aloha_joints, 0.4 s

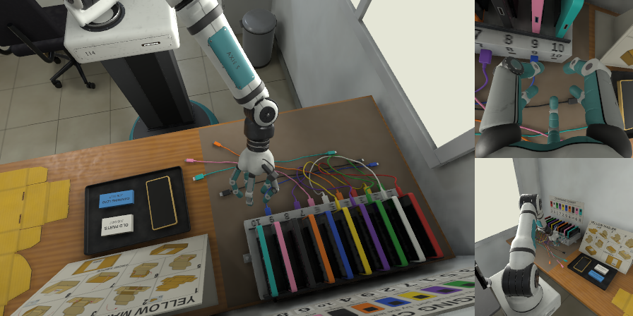R joints -42 53 88 -68 36 -125, 652 356 902, 62 -18 -77, -61 -72 -32, 62, tips 0 -39 146, 36 -12 147, 23 31 147, -23 31 147, -36 -12 147. Torso joints 734. Base. Camera 822 288 1599, -38 6 -92, 19 98 -2
[-0.740, 0.918, 1.538, -1.183, 0.629, -2.187, 0.39, 0.000, -0.039, 0.146, 0.036, -0.012, 0.147, 0.023, 0.031, 0.147, -0.023, 0.031, 0.147, -0.036, -0.012, 0.147, 0.734, 0.000, 0.000, 0.000]

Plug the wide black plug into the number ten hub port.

[-0.633, 0.897, 1.461, -0.531, 0.681, -2.406, 0.46, 0.000, -0.045, 0.146, 0.043, -0.014, 0.147, 0.027, 0.036, 0.147, -0.026, 0.036, 0.147, -0.043, -0.014, 0.147, 0.734, 0.000, 0.000, 0.000]
